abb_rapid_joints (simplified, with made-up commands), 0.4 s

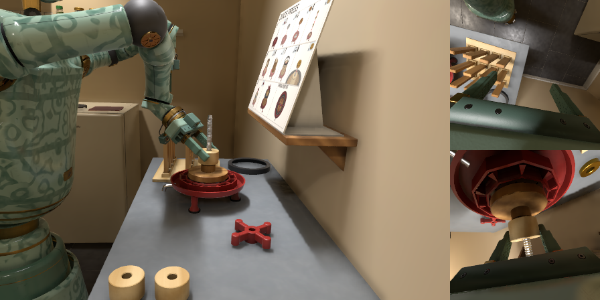R joints 121 -10 -125 99 -147 105 -72, 533 -6 138, 70 -35 -62, 46 89 1, 54. L joints 158 84 -126 116 154 -134 82, 389 425 276, 0 0 -100, 0 100 0, 110. Torso joints 243. Base. Camera 485 -851 362, 10 96 -24, 99 -10 4
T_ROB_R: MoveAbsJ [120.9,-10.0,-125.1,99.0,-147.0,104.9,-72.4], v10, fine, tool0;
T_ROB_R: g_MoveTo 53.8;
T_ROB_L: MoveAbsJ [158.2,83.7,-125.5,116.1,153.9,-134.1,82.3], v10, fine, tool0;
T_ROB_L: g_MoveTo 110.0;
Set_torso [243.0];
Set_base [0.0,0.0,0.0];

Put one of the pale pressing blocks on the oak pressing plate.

T_ROB_R: MoveAbsJ [120.6,-10.3,-125.4,98.9,-147.2,104.8,-72.0], v10, fine, tool0;
T_ROB_R: g_MoveTo 44.1;
T_ROB_L: MoveAbsJ [158.2,83.7,-125.5,116.2,153.9,-134.2,82.4], v10, fine, tool0;
Set_base [0.0,0.1,0.0];
